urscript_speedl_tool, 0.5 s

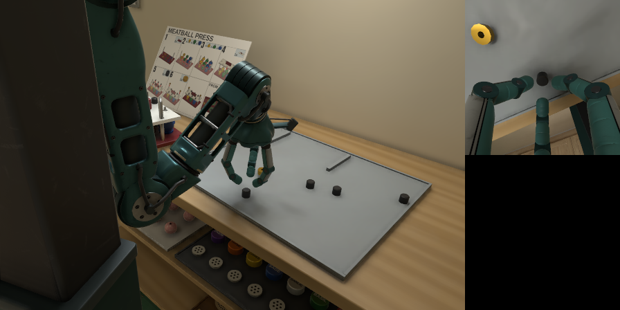R 50 408 669, 0 100 0, -25 0 -97, 29, tips 0 -22 152, 20 11 152, -20 11 152. Base. Camera 468, 2 47 88, 100 -3 0

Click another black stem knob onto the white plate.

speedl(in_tool([-0.006, 0.002, 0.064, 0.00, 0.00, 0.00]), a=5)
rq_move(206)
set_thumb([0.000, 0.000, 0.000])
set_index([0.000, 0.000, 0.000])
set_middle([0.000, 0.000, 0.000])
set_base([0.000, 0.000, 0.000])
